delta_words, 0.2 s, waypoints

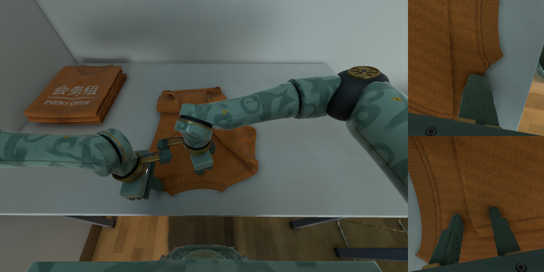R -17 461 214, 0 100 0, -31 0 95, 33. L -134 464 149, 24 97 -1, 0 -1 -100, 0. Base. Head 0 54. Camera 480, 0 81 58, 100 0 0

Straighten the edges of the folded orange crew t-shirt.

R right 0 close 17 L down 2 tipaway 0 E500500
